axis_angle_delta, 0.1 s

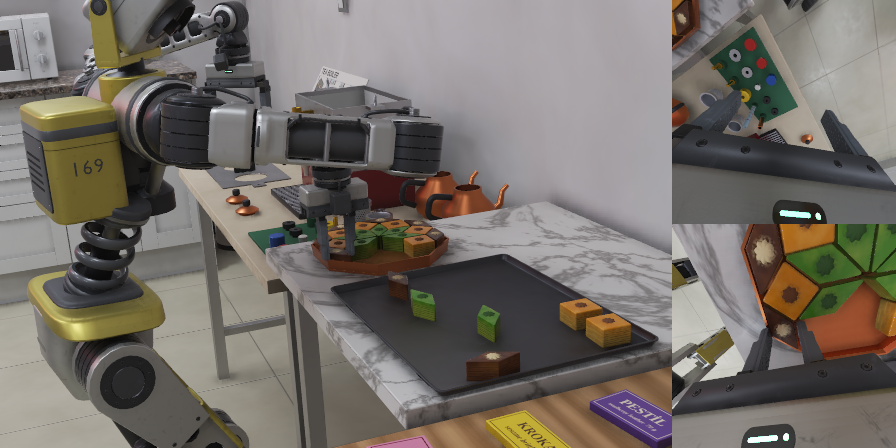R 347 -57 35, 0 0 -100, 98 -18 0, 35. L 340 301 221, 0 0 -100, -59 81 0, 110. Base. Camera -363 -1350 528, 46 84 -29, 86 -50 -7

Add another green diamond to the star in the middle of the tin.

right position: 0.0 -0.1 0.9; rotation: 0.07 -0.62 0.78 0.1
left position: 0.0 0.0 0.0
base: 0.0 0.0 0.0
